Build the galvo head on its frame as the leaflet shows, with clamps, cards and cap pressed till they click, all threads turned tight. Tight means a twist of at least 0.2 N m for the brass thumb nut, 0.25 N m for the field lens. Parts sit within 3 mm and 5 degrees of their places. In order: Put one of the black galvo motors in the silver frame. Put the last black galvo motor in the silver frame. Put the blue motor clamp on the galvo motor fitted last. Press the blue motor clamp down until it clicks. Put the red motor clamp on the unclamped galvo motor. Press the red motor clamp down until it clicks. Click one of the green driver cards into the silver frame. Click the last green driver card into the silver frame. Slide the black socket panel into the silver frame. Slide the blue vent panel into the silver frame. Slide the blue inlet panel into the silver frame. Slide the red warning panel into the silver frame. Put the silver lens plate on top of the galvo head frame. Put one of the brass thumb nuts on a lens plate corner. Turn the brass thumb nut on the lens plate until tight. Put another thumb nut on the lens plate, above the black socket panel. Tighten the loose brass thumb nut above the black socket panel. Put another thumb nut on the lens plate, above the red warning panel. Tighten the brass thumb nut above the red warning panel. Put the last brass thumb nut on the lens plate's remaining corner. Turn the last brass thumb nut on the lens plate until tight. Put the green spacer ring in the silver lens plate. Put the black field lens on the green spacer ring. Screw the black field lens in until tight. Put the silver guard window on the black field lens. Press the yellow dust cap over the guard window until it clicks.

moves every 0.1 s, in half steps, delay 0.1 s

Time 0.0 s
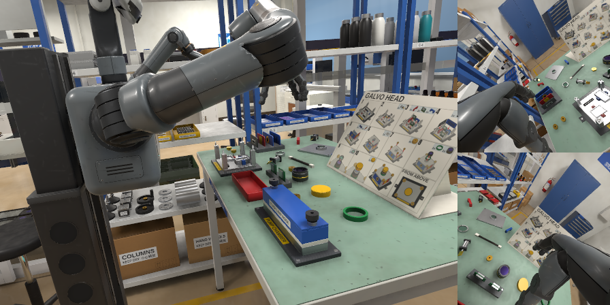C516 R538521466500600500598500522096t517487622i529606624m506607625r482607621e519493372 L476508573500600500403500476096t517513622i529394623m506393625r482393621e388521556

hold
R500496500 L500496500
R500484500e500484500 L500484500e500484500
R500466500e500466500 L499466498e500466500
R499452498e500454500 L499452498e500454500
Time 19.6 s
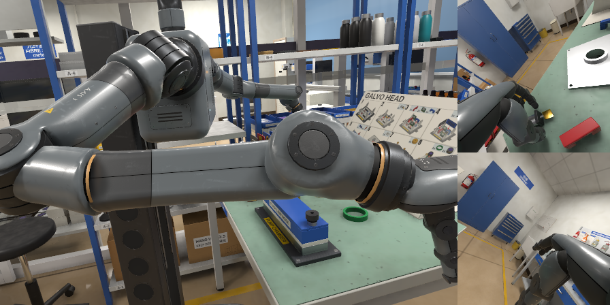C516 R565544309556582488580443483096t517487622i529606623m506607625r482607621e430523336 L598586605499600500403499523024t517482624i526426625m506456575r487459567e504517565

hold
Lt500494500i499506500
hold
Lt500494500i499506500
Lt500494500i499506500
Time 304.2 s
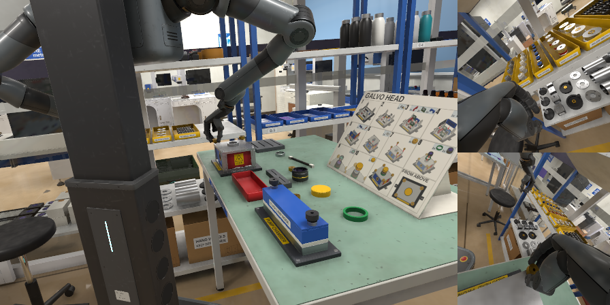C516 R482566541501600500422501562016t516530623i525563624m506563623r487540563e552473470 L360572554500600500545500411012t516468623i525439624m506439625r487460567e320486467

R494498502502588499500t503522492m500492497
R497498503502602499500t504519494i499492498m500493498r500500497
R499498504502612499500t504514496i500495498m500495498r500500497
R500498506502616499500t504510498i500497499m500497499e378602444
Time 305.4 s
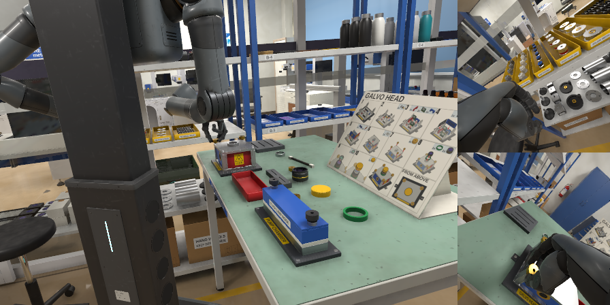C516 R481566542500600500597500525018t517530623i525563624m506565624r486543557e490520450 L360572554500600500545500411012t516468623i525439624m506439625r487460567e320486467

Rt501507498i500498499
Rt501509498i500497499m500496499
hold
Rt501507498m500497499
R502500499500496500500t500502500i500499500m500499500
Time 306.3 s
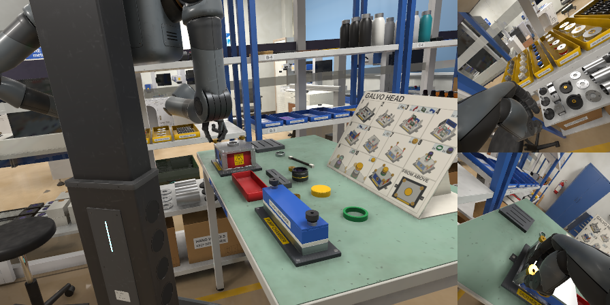C516 R482566542500600500597500526021t517527624i525564624m506565624r486543557e489520451 L360572554500600500545500411012t516468623i525439624m506439625r487460567e320486467

R499500498501402502500m500501500
R499502496501388502500e629460458
R499500496501386502500
R499500498500384500500r500500501e636430493
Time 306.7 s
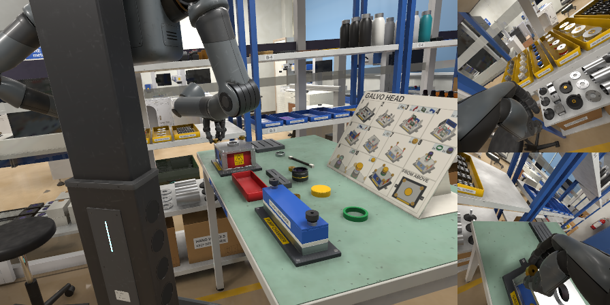C516 R481566542501600500569500572024t517526624i525566624m506568624r486543557e510515443 L360572554500600500545500411012t516468623i525439624m506439625r487460567e321486467

R497500499501384502500
R497500499499384503500
R497498499499386503500t500499500i500501500r500498504e615390573
R499498498499398503500i500502500m500501500r500499505
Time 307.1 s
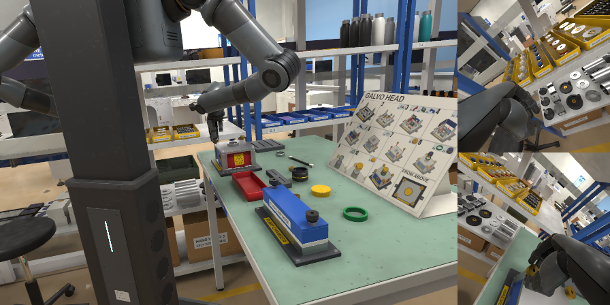C516 R481566542501600500481500598024t517526624i525566624m506568624r486543558e537499446 L360572554500600500545500411012t516468623i525439624m506439625r487460567e320486467

R504500499499410503500r500499505
R504500501499424503500r500499503
R504498501501440502500r500499503
R502498499501460502500r500499503
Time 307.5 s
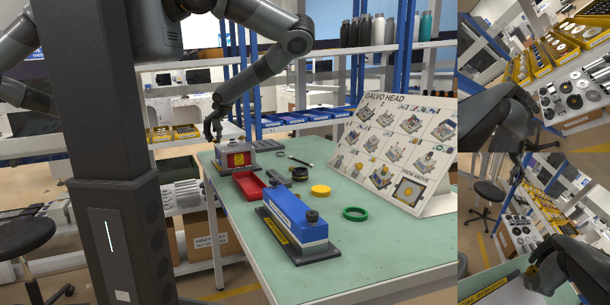C516 R482566542501600500424501565026t517525624i525568624m506568624r487541563e551478466 L360572554500600500545500411012t516468623i525439624m506439625r487460567e320486467

hold
R501498497498496501500
hold
hold
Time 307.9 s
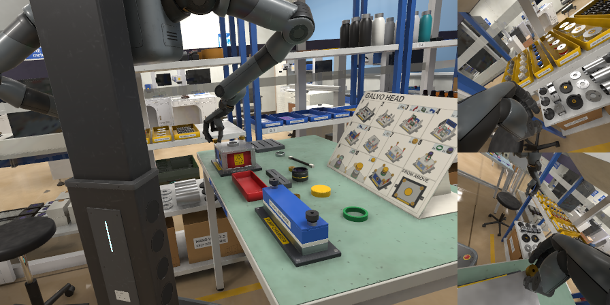C516 R482566542501600501414500551026t517525624i525568624m506568624r487540566e553470473 L360572554500600500545500411012t516468623i525439624m506439625r487460567e320486467

R498500501500502500500t500504500i500497500m500496500r500500501
R498500501500506500500
R500500500500508500500i500497500
R500500500500510500500t500504499i500501500m500499500
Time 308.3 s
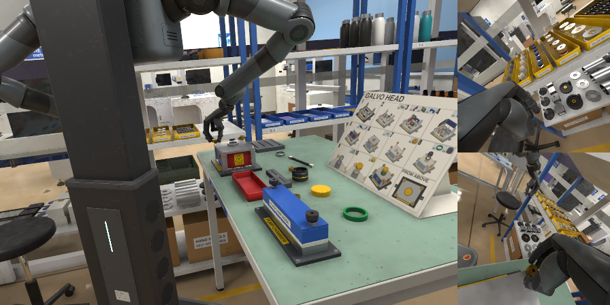C516 R482566541501600501414500552023t517527624i525567624m506567624r487540566e553471473 L360572554500600500545500411012t516468623i525439624m506439625r487460567e320486467

R498500501500518500500t501514496i500496499m500495498r500500497
R496500501500534500500t501515495i500495498
R496500499500558500500t501512497i500496499r500500497
R494500502501580502500t502515495i500496499m500494497r500500497
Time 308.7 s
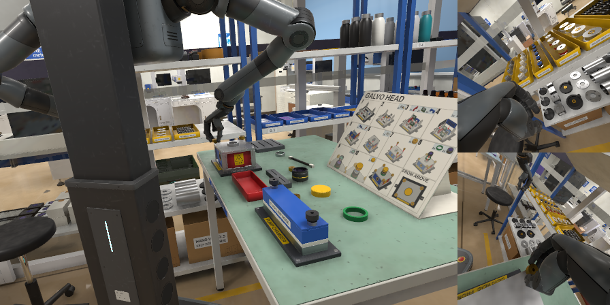C516 R482566541501600500424501565017t517530623i525564624m506564624r487540565e552476466 L360572554500600500545500411012t516468623i525439624m506439625r487460567e320486467

R494500502502596499500t503519494i500495499m500492497r500500497
R497498503502604499500t503522492i500494498m500491496r500500497e408606413
R499498504502608499500t504523492i499492498m500489496r500500497
R499498504501608497500m500489495
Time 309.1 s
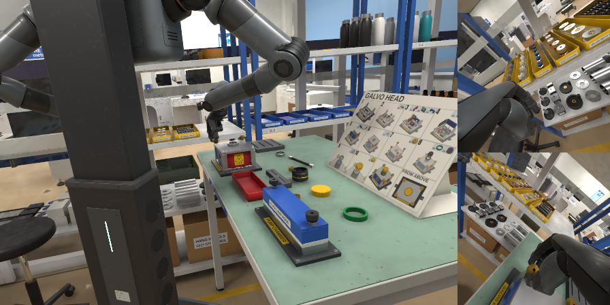C516 R482566541500600499469501595016t516531623i525563623m506565624r487540562e538497446 L360571554500600500545500411012t516468623i525439624m506439625r487460567e320486467

R499498504501608497500t504524491i499491497m500488495r500501497e378578485
R502498506501608497500t503521493i499492498m500489496
R502498506499604498500t502518494i499493498m500490497
R503498503499602498500t502516495i500495498m500492497r500501499e383538536
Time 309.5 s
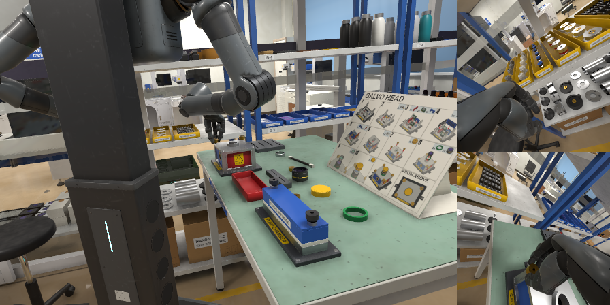C516 R481566542500600500554500584016t517531623i525563624m506564624r487541558e513514442 L360572554500600500545500411012t516468623i525439624m506439625r487460567e320486467

R503498501499580498500t502513496i500497499m500494498
R503498501499554498500t501510498i500498500m500496499r500501499
R503498501500530500500t501508498i500498500r500501499
Ri500499500
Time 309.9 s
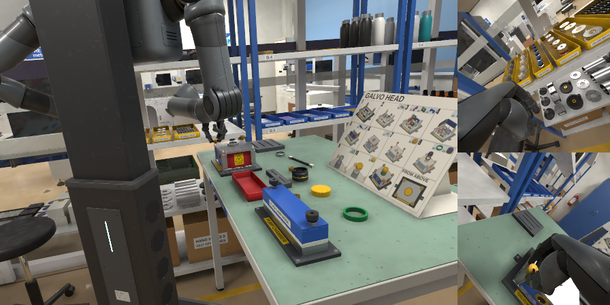C516 R481566542500600500590500543017t517530623i525563624m506564624r487542557e493520448 L360572554500600500545500411012t516468623i525439624m506439625r487460567e320486467

Rt501507499m500497499
Rt501505499i500501500m500498499
Rt501504499r500500501
Rt500502500m500499500
Rt500500499m500501500r500500499
Rt500499500r500500499
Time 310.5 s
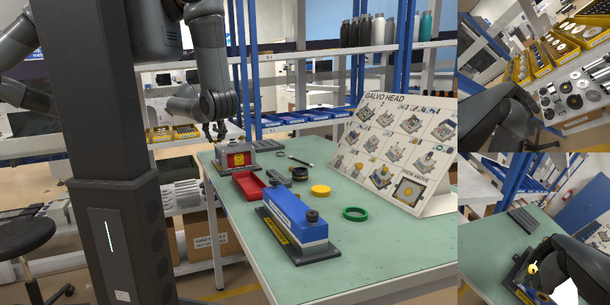C516 R481566542500600500594500535020t517528624i525564624m506565625r486543557e492520449 L360572554500600500545500411012t516468623i525439624m506439625r487460567e320486467

Rt500499500i500502500m500502500
Rt500498500i500503500m500503500
hold
Ri500501500
Rt500499500i500501500r500499503
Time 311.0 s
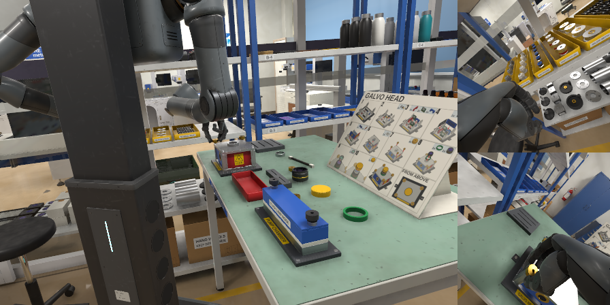C516 R482566542500600500594500535025t517526624i525567624m506568625r486543556e492520449 L360572554500600500545500411012t516468623i525439624m506439625r487460567e320486467

Rr500499505
Rr500499505
Ri500501500r500499505
Rr500499505
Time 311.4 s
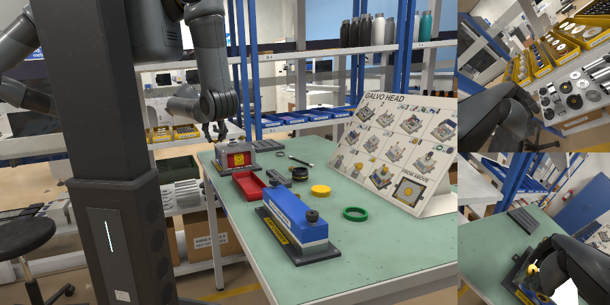C516 R482566542500600500594500535026t517525624i525568624m506568625r487542560e492520449 L360572554500600500545500411012t516468623i525439624m506439625r487460567e320486467

Rr500499505
Re532498515
R498500501e568492531
Re583484544
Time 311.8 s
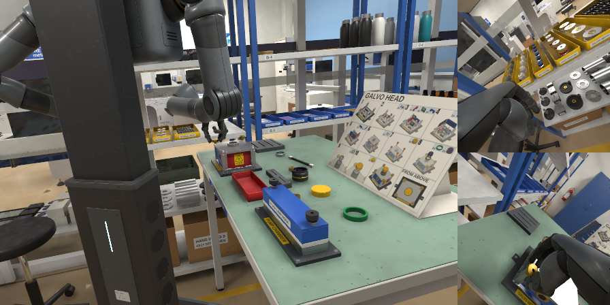C516 R481566542500600500594500535026t517525624i525568624m506568625r487540566e494520450 L360572554500600500545500411012t516468623i525439624m506439625r487460567e320486467

Re580478549
R500500500e577472552
Re572468555
Re566462557
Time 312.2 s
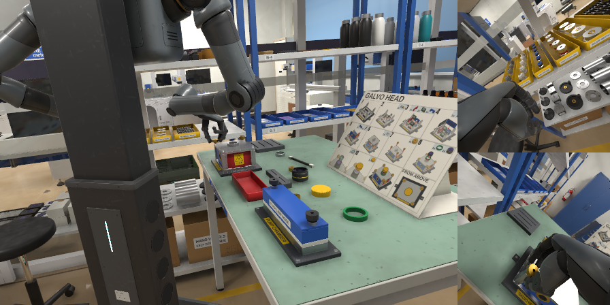C516 R481566542500600500594499535026t517525624i525568624m506568625r487540566e511515460 L360572554500600500545500411012t516468623i525439624m506439625r487460567e320486467

Re548466548
hold
hold
hold
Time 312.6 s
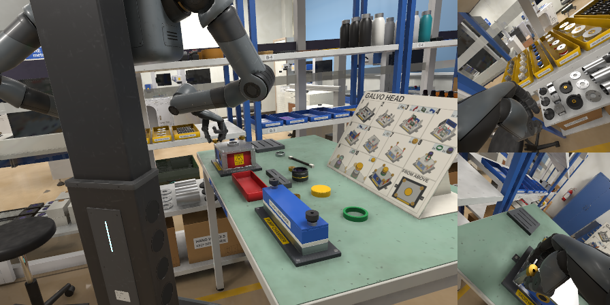C516 R482566542500600500594500535026t517525624i525568624m506568625r487540566e521509469 L360572554500600500545500411012t516468623i525439624m506439625r487460567e320486467

R499500498500496500500
R502500499500492500500
R502500499500478500500
R501500502500460500500e542474500
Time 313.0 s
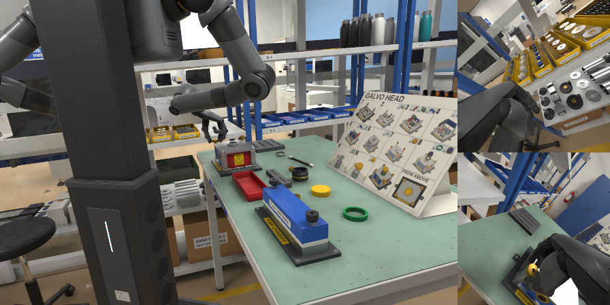C516 R482566542500600500592500539026t517525624i525568624m506568625r487540566e522509469 L360572554500600500545500411012t516468623i525439624m506439625r487460567e321486467

R500500500500432500500
R500498500500408500500
R499500498500394500500e590416487
R499500496501388502500
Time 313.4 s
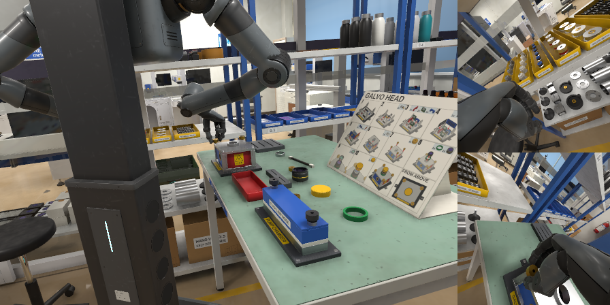C516 R482566542501600500558499582026t517525624i525568624m506568625r487540566e534500467 L360572554500600500545500411012t516468623i525439624m506439625r487460567e320486467

R499500498501388502500e572404497
R499500498501388502500
R499498498499388503500
R499498498499390503500e530408549
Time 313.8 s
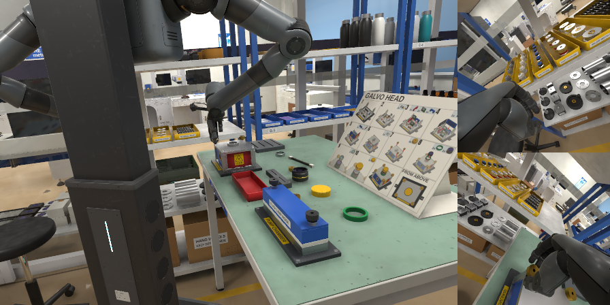C516 R482566542501600501490500599026t517525624i525568624m506568625r487540566e549481467 L360572554500600500545500411012t516468623i525439624m506439625r487460567e321486467

R502498499499394503500
R503500501499402503500
R501500502501406502500
R503498503501404502500
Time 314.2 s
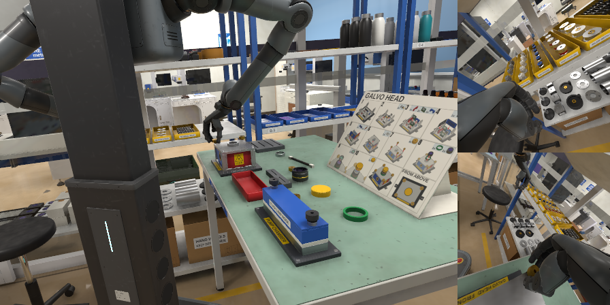C516 R481566541500600501418500557026t517525624i525568624m506568625r487540566e552462482 L360572554500600500545500411012t516468623i525439624m506439625r487460567e320486467

R505496503500412500500
R508496504497432499500
R504500501497458499500
R502500499499482498500
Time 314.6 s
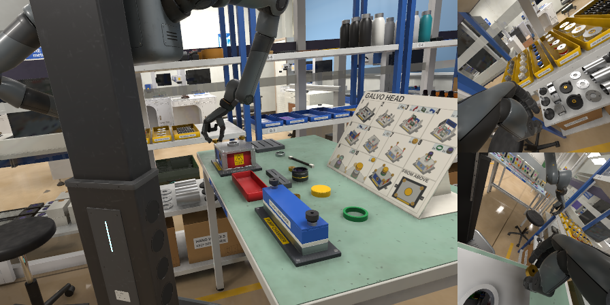C516 R482565542500600501400500505027t517525624i525568624m506568625r487540566e541446505 L360572555500600500545500411012t516468623i525439624m506439625r487460567e320486467

hold
R500500500
hold
hold
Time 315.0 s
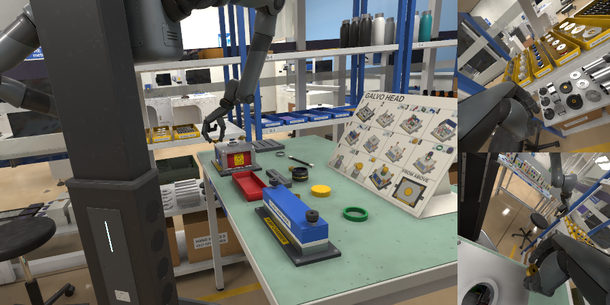C516 R482565542501600501400501500027t517525624i525568624m506568625r487540566e539445508 L360572554500600500545500411012t516468623i525439624m506439625r487460567e320486467

hold
R498500501
hold
hold
